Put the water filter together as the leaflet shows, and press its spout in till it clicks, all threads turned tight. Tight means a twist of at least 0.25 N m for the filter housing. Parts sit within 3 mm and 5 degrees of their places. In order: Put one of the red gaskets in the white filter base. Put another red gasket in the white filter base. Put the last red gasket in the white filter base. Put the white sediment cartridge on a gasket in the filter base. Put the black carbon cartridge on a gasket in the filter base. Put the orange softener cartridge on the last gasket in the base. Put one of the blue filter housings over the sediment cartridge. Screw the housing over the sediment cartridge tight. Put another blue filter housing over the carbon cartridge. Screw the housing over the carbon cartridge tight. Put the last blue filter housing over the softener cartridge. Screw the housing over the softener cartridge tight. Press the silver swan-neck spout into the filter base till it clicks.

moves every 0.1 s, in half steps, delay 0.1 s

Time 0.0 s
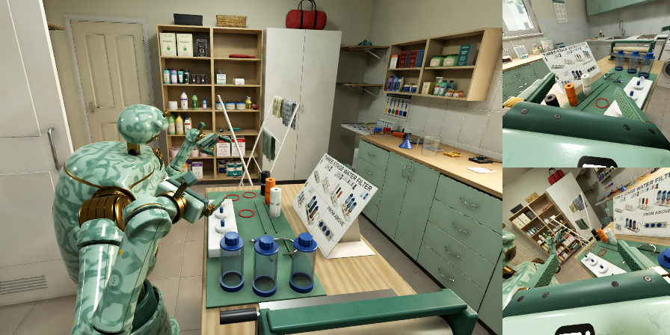C519 R470570412533507594587536467110e426630340 L466583563577508437438534429110e385638583

hold
R498496499 L498496499
R497488500e497488498 L497488500e493486502
R497480500e490476497 L497480500e485474504
R496470499e487468498 L496470499e483464502
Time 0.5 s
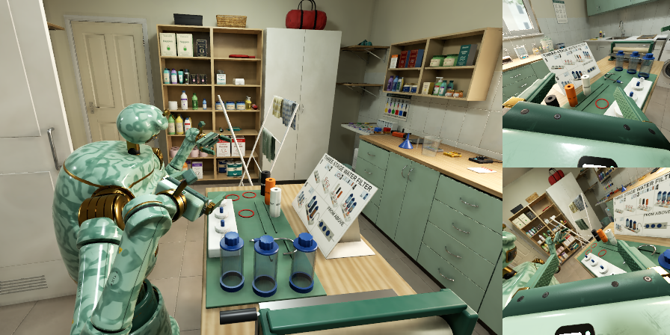C519 R470568413533507594587536467110e426629339 L466581563577508437438534429110e385637583

R496462499501500498500e488460496 L496462499e485456504
R498456499e489450494 L498456499501500498500e485450506
R498448499e492442491 L500448500e488444509
R497446500e492440491 L497448500e488444509
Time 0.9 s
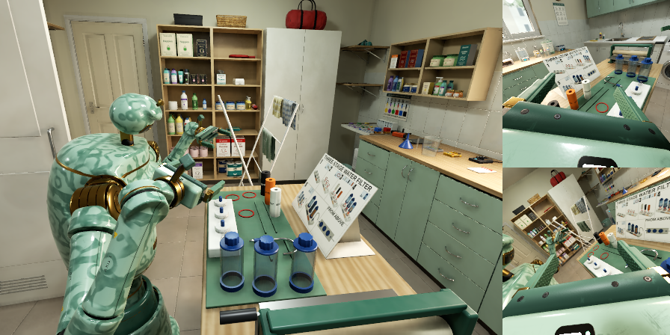C519 R470559412533506594587536467110e423620338 L465572562577507437438535429110e382628585

R497454500e491448496 L497454500e489450504
R498460499e490454497 L500460500e489454502
R501460498e490454497 L500460500e489454502
R500458500e491452496 L498458499e490452503
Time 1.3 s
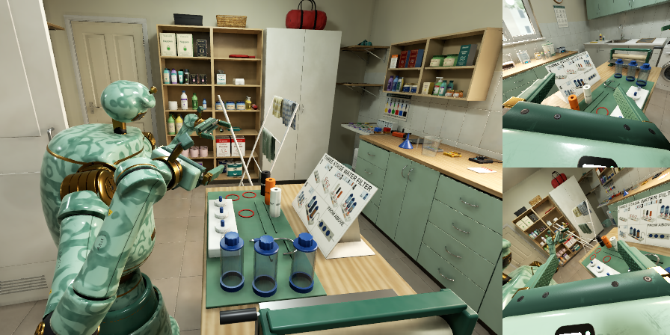C519 R470549412533506594587536467110e421608337 L465562562577507437439535429110e379616586

R498460499e492454497 L498460499e490454503
R498462499e491458498 L499462502e492456501
R500460500e492454497 L499458502e493454502
R500458500e492452497 L500458500e493454502
